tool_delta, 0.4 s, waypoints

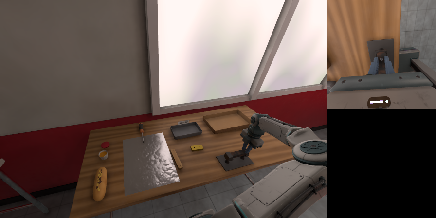R 497 681 544, -1 100 -2, 26 -2 -97, 18. Base. Camera 768, 0 57 82, 100 0 0

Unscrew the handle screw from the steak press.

R500500500500501604499
